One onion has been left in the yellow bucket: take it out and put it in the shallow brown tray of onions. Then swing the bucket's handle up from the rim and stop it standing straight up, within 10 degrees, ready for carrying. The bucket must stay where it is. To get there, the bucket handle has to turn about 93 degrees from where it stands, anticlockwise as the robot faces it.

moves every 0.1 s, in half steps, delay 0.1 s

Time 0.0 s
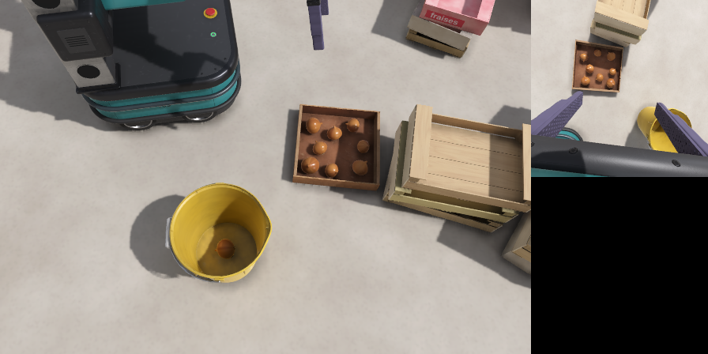C566 R540712438518595476484479404128e507654467

hold
R500502500
R500512500e500512500
R500524500e500524500
R500536500e500536500
R500546500e500544500
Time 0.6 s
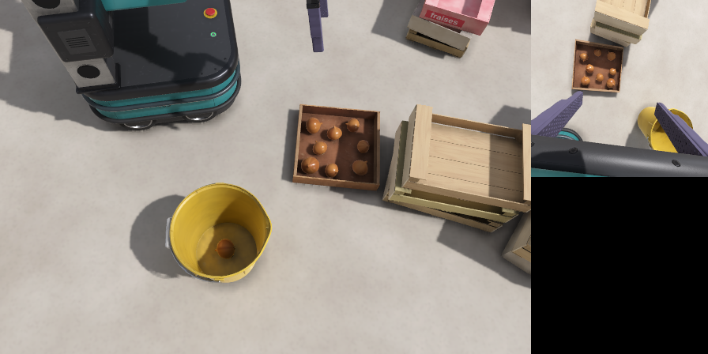C566 R540715438518595476484479404128e507656467

R500540500e500540500
R500538500e500538500
R500536500e500536500
R500534500e500534500
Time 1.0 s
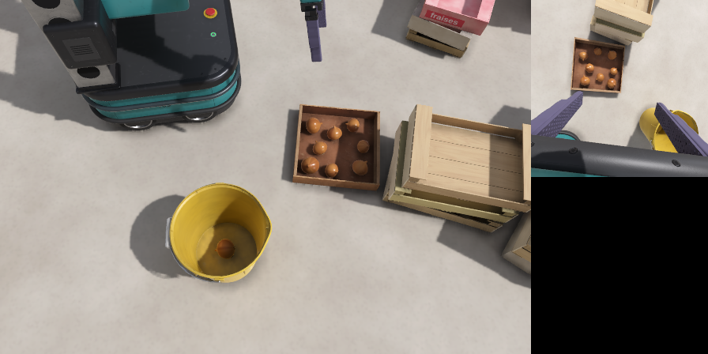C566 R540724438519595476484479404128e507665467

R500534500e500534500
R500534500e500536500
R500538500e500538500
R500534500e500536500
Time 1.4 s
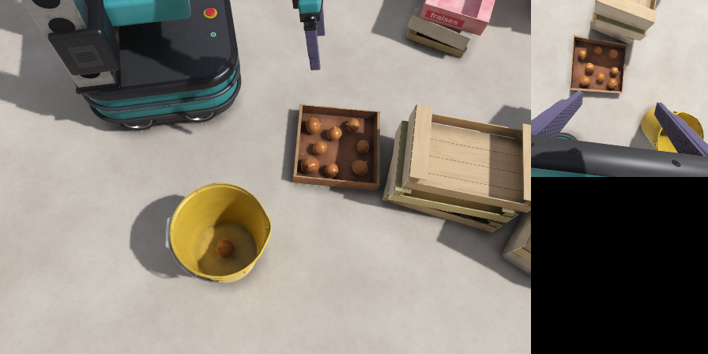C566 R540732438519595476484479404128e507673467

R500540500e500540500
R500540500e500540500
R500536500e500536500
R500532500e500534500
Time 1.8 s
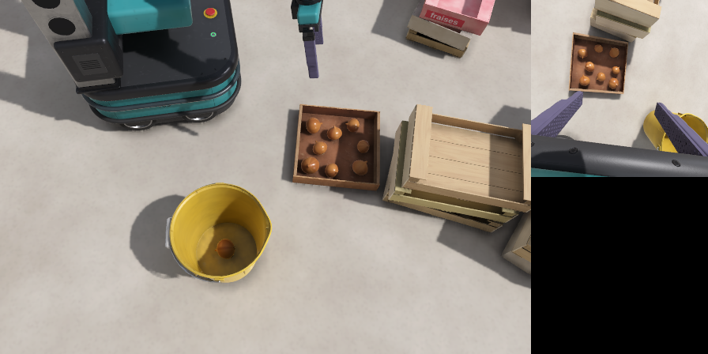C566 R540740438518595476484479404128e507681467

R500540500e500540500
R500540500e500540500
R500536500e500536500
R500530500e500532500
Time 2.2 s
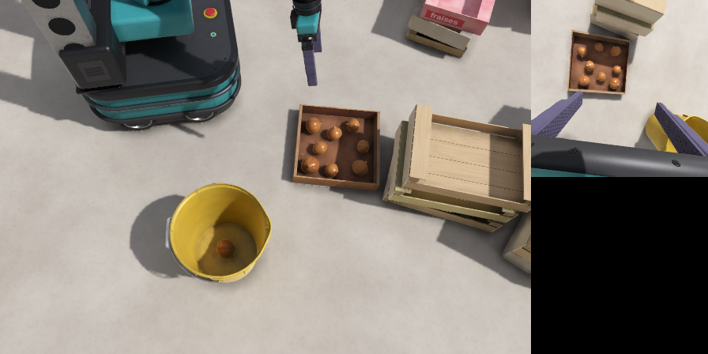C566 R540749438518595476484479404128e507689467

R500532500e500534500
R500528500e500530500
R502516499
hold
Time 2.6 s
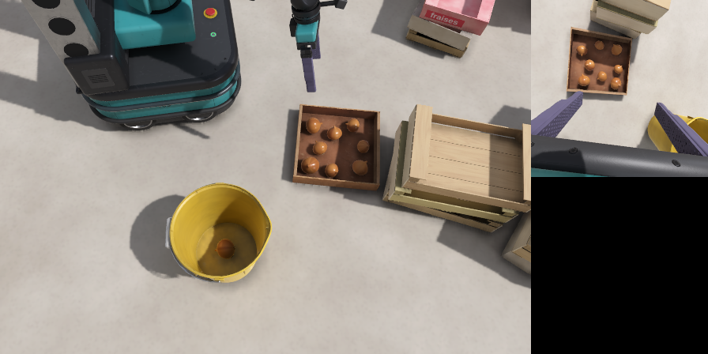C566 R540755438518595476484479404128e507696467

hold
hold
hold
R487504483500504500465
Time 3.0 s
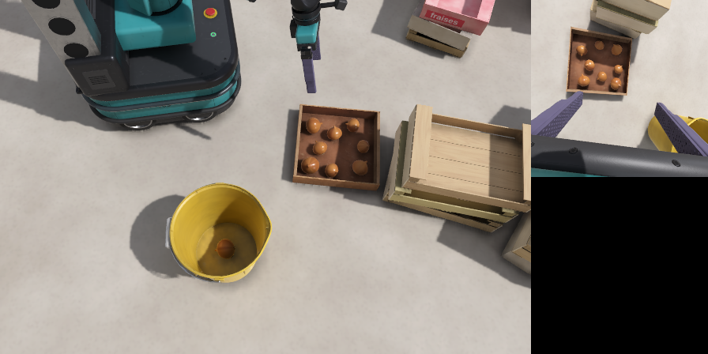C566 R540756438518595476484479404128e507697467

R472508461502510499500
R457512439502516499500
R449514423503520501500
R441514413504522500500
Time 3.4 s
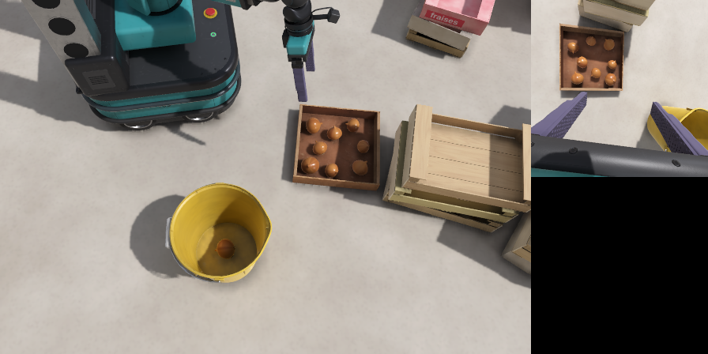C566 R534758428517596476476480405103e504698461

R440514410504522499500
R440514410502522499500
R438514410503524501500
R438516410503524501500
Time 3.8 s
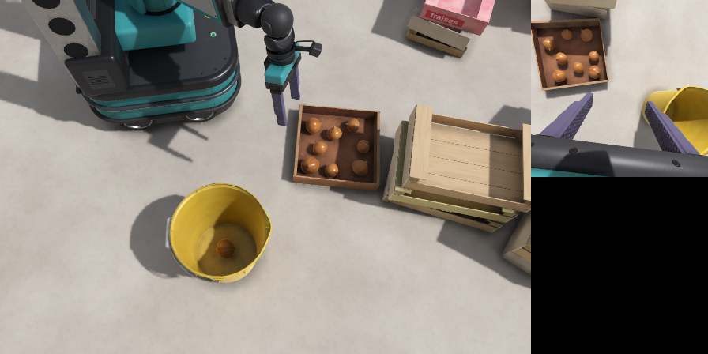C566 R521761409514596477460484410093e496700444

R440516410502522499500
R440514411502520499500
R440514410502520499500
R440514410502520499500
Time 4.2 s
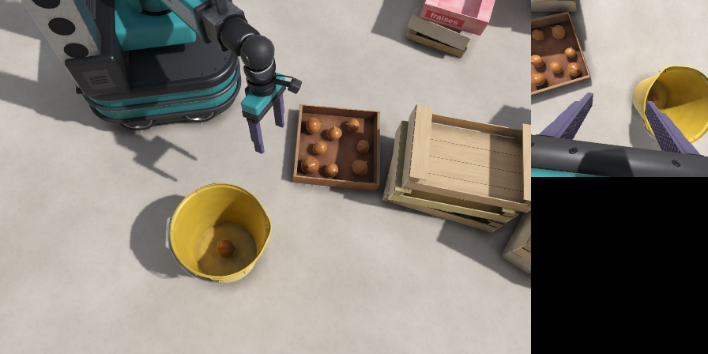C566 R506764387510597478445487418093e486702422

R440514410502520499500
R440514411502518499500
R440516411502518499500
R440522411503518501500
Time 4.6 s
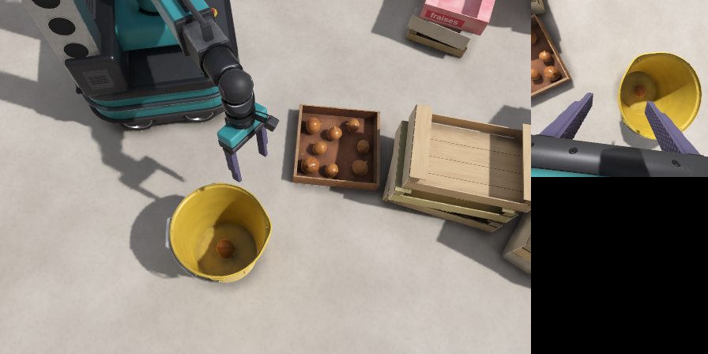C566 R495767370509597479435489425093e479704409

R441528413503516501500
R443540419504514500500
R448554426504514500500
R457572437504512500500
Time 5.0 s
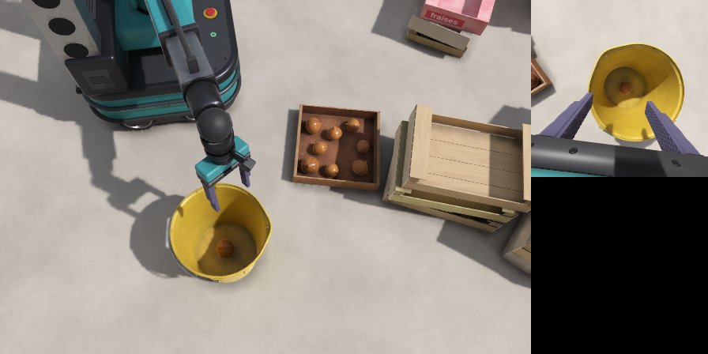C566 R483774351506598481426492433093e471708390

R464586450507510502500
R474596465510506503500
R483602477510504503500
R492606490508502503500
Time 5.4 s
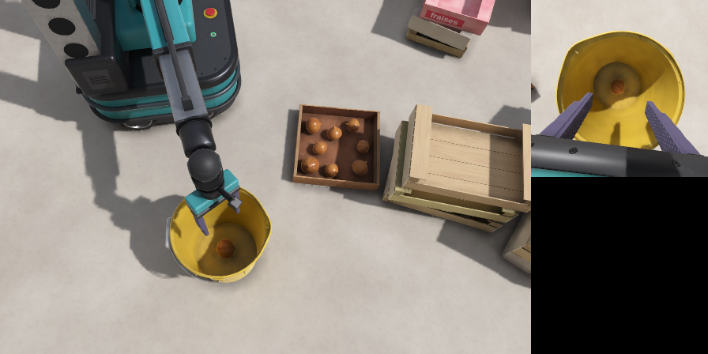C566 R476794342504599487422495437093e466723375

R495608498508502503500
R499608503508500503500
R499608503510500503500
R499604503510500503500
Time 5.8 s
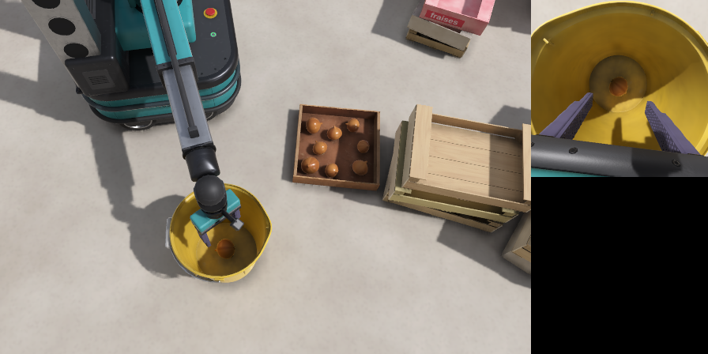C566 R475817341502600494422497437093e466742370

R499596503507500502500
R499574503507500502500
R501550502
R500524500
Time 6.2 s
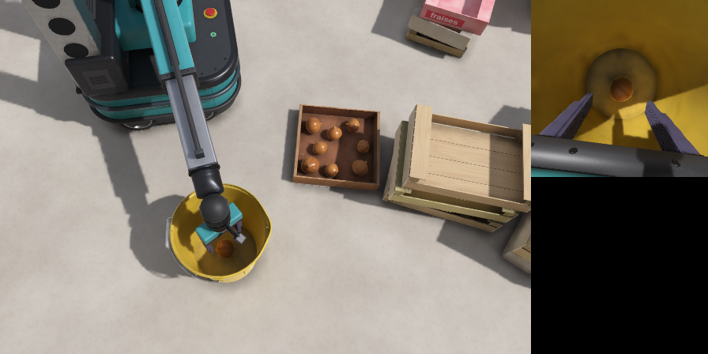C566 R475836341500600500422500437093e467760366

hold
hold
hold
hold
R500522500500500500493
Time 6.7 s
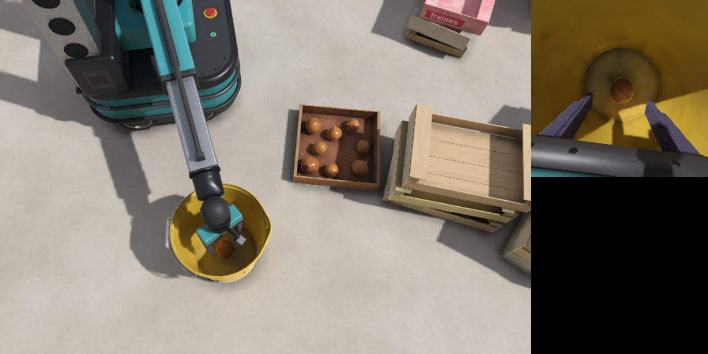C566 R475837342500600500422500437093e467763365

R500548500
R497572499
R497582497
R497578499
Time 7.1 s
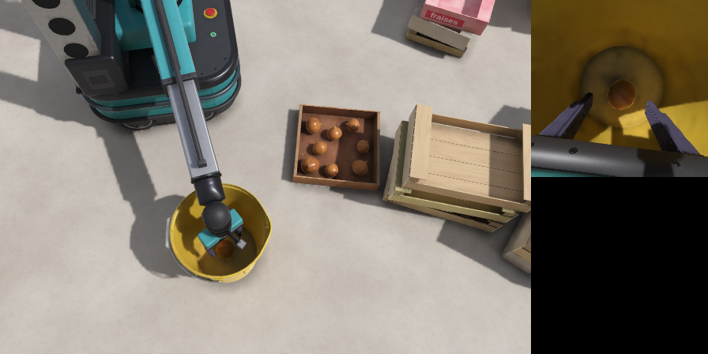C566 R474849341500600500422500437093e467771365

R500564500
R500548500
R499536498
R500520500
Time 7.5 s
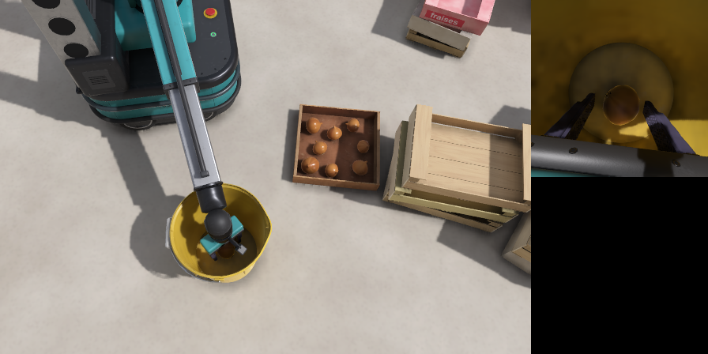C566 R474862341500600500422500437086e467783364

hold
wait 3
R500500500500500500495
hold
hold
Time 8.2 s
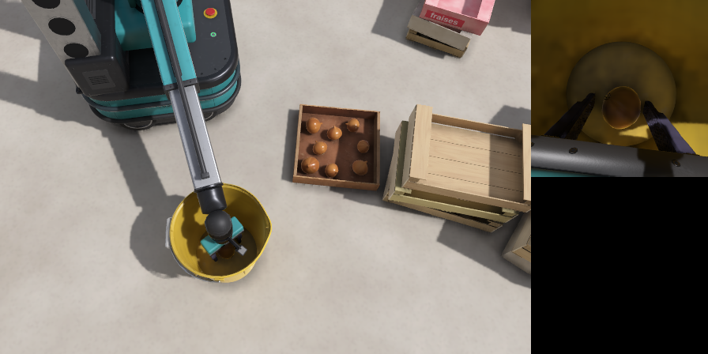C566 R474864341500600500422500437086e467785364

hold
R500500500500500500495
hold
R500500500500500500495
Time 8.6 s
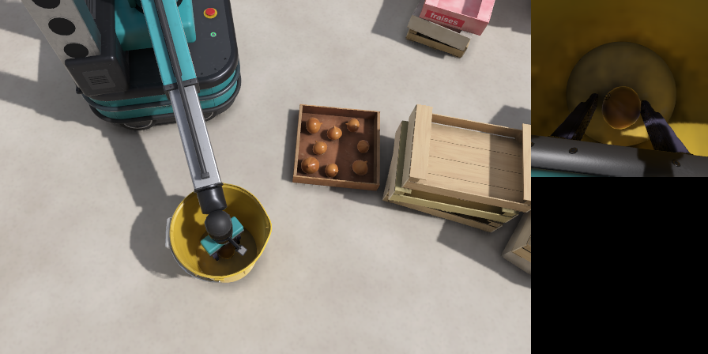C566 R474864341500600500422500437076e467786364

hold
R500500500500500500495
hold
R500500500500500500495
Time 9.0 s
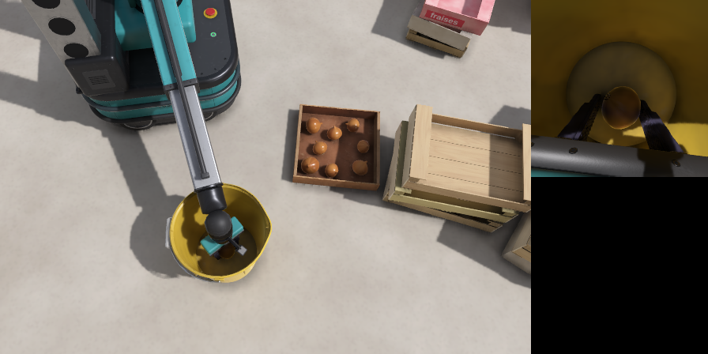C566 R474864341500600500422500437066e467786364

hold
R500498500500500500495
hold
R500496500
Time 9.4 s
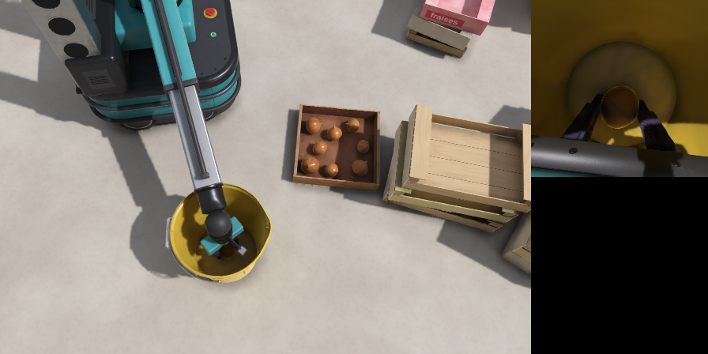C566 R474864341500600500422500437060e467786364

R499476498
R499452498500500500495
R500424500498500501500
R500404500
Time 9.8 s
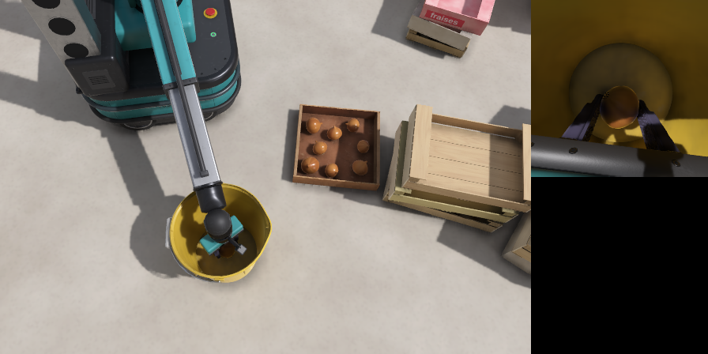C566 R474857341500600500422500437060e467777365

R500390500497500499500
R499388498
R499388498497500499500
R501390497497500499500
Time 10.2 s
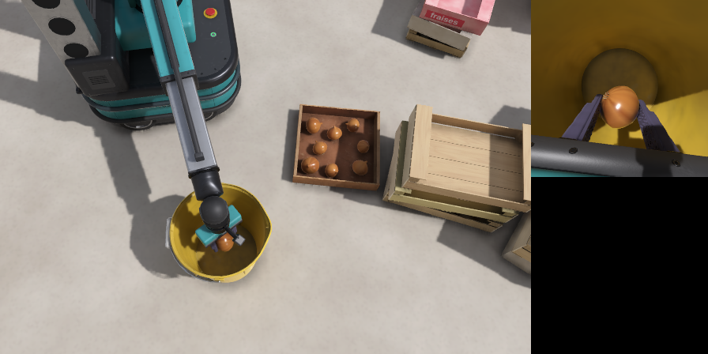C566 R474836341501600498422499437060e466762366

R500390500497502499500
R500388500497500499500
R505388502496500500500
R514392510493498498500
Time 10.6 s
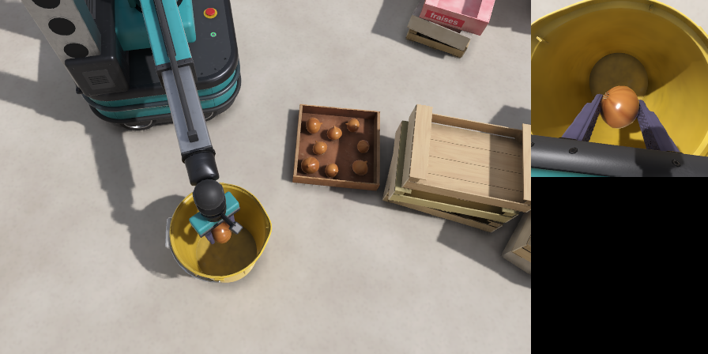C566 R474813341502600496422499438060e466741368

R533406524490496497500
R552422540487494494500
R570446555485492493500
R580470564483490489500
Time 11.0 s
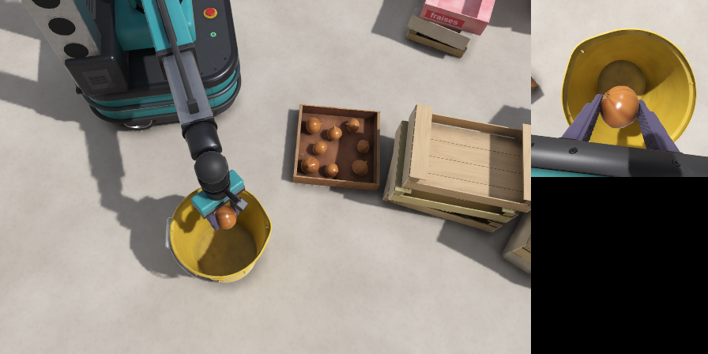C566 R481792346504599488423496436060e470724378

R586490568482490487500
R587498570482488487500
R587504570485488489500
R587508570487488488500
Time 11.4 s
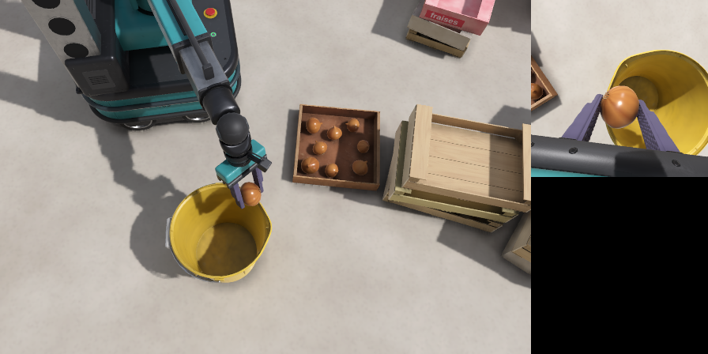C566 R498788360513596476428493431060e478723399

R587516570486488486500
R587520570486486486500
R585526570489486487500
R582532569493488488500
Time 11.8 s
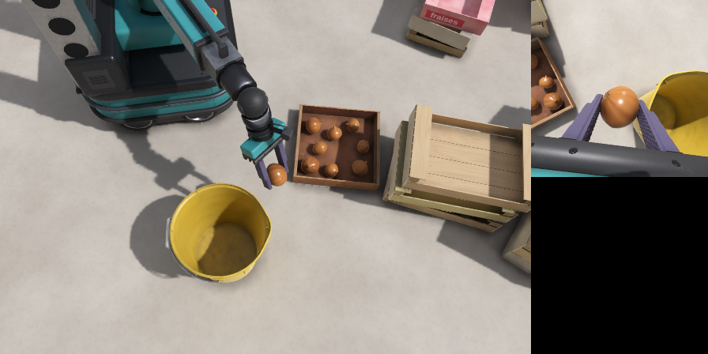C566 R517792375524591468434491426060e486728419

R580540568494488490500
R579544566494486490500
R578546564494486490500
R576548565496488489500
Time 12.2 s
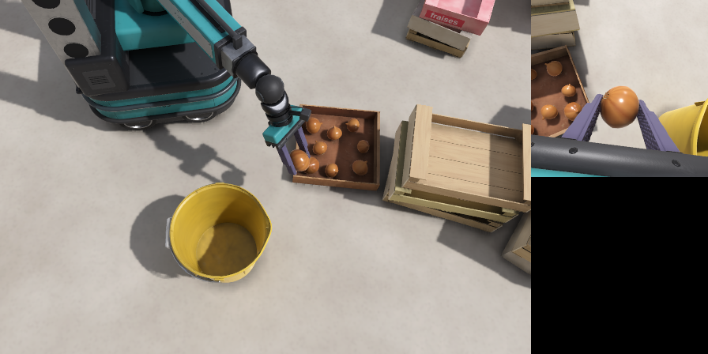C566 R534800390534587465440491420060e494737433

R577548567496488489500
R577548567498488488500
R577548567498488488500
R577548567498488488500
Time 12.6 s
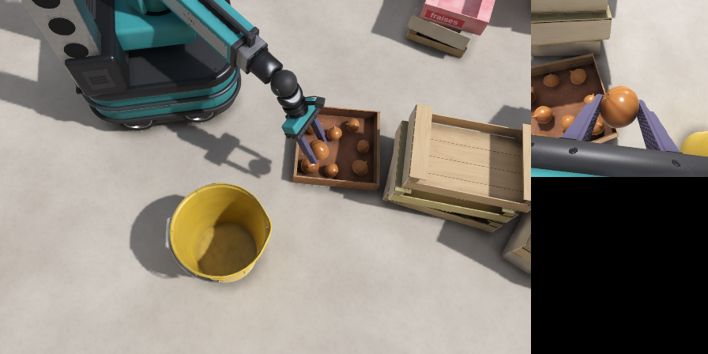C566 R551811404544583466447493415060e502748445

R576548565498488488500
R574550564499488487500
R568554562500490489500
R562560556501492491500
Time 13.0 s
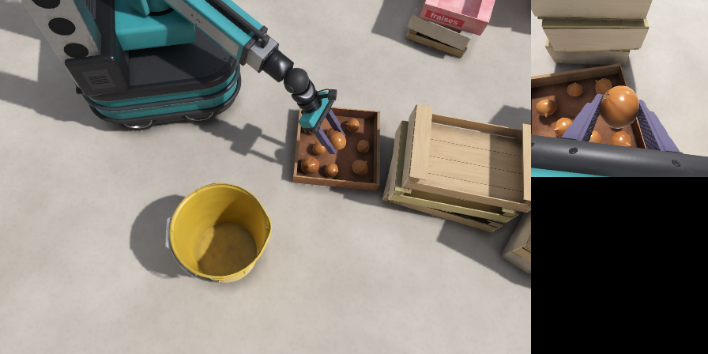C566 R569823420555578469455496411060e512763457

R553566548502494495500
R544566541503494497500
R533556530503496497500
R520542520
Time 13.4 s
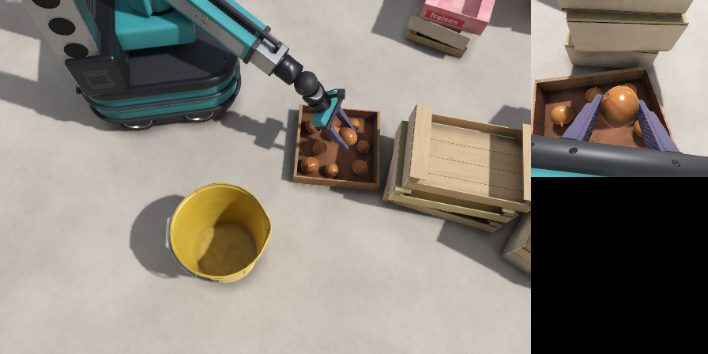C566 R579835429559576472458499409060e518773461

R510522509502498499500
hold
hold
hold
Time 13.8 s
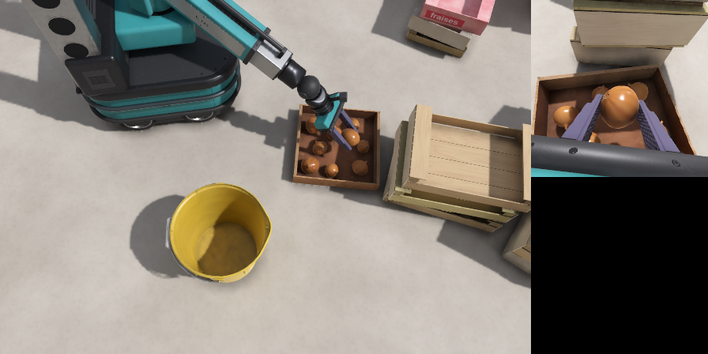C566 R582841432560576474459500409060e520779462

hold
R500518500
R500540500
R498558501
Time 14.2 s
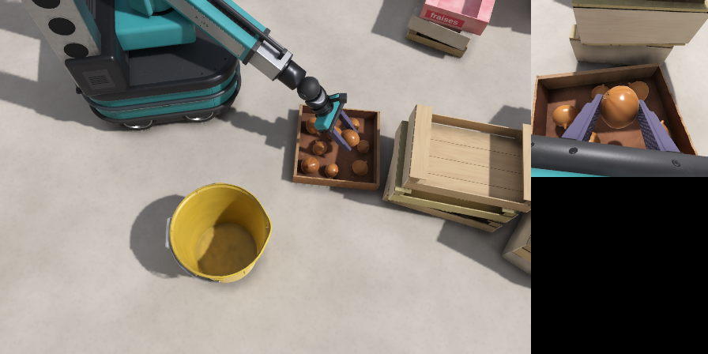C566 R582844432560576474459500409060e520780462

R498566501
R498560501
R500546500
R500534500
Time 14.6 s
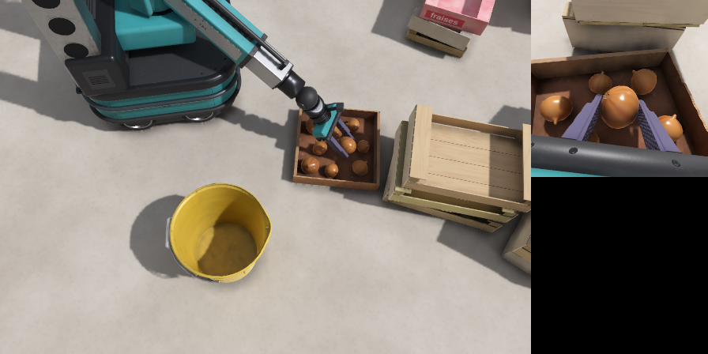C566 R582857432560575474459500409060e521791462

R500524500
R500514500
R500504500
hold
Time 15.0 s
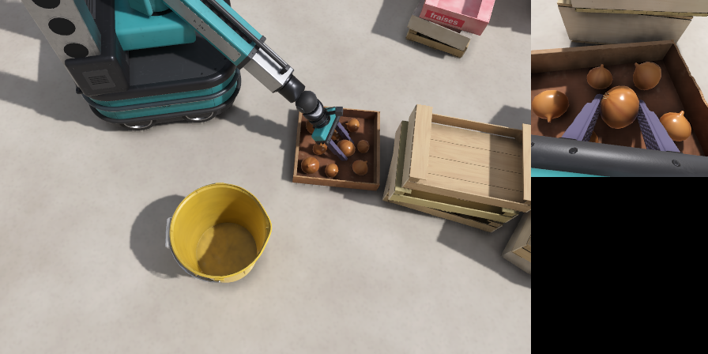C566 R582861432560576474459500409060e521796461

hold
hold
R500498500500500500520
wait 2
R500500500
hold
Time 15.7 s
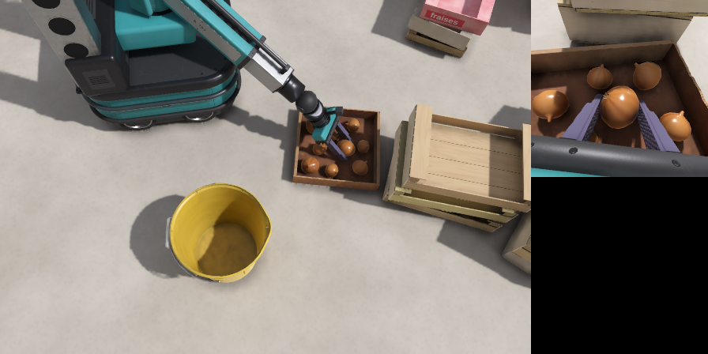C566 R582861432560576474459500409070e521796461

hold
R498496501
R494478502498500501500
R491456504498498501500
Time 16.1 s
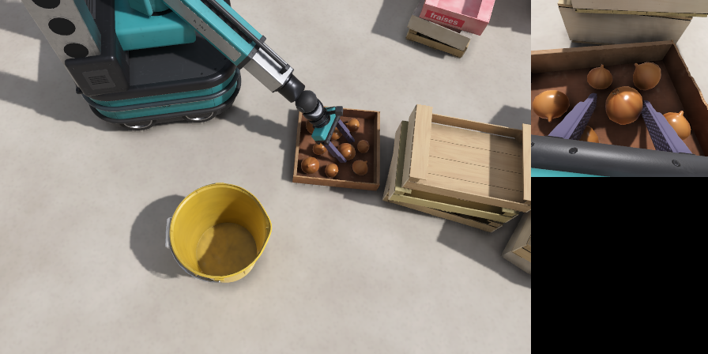C566 R581860432560576473459500409080e521796461

R485432506498496501500
R479414506498496501500
R470406499499500503500
R462408489501502504500
